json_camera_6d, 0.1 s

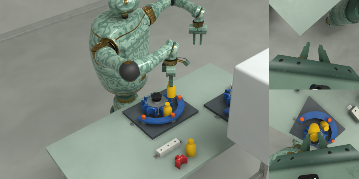R 194 -38 1792, 8 80 59, -8 59 -80, 25. L 410 -307 2195, 8 81 59, -96 -10 27, 30. Base. Camera 1244, -8 -80 -59
{"right": {"position": [0.194, -0.038, 1.792], "rotation": [0.993, -0.015, -0.113, -0.082, 0.594, -0.800], "gripper": 0.025}, "left": {"position": [0.410, -0.307, 2.195], "rotation": [-0.277, 0.582, -0.764, -0.957, -0.101, 0.270], "gripper": 0.030}, "base": [0.000, 0.000, 0.000]}

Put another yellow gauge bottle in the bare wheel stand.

{"right": {"position": [0.207, -0.028, 1.830], "rotation": [0.993, -0.019, -0.118, -0.083, 0.601, -0.795], "gripper": 0.000}, "left": {"position": [0.410, -0.307, 2.195], "rotation": [-0.277, 0.581, -0.765, -0.957, -0.101, 0.271], "gripper": 0.030}, "base": [0.000, 0.000, 0.000]}
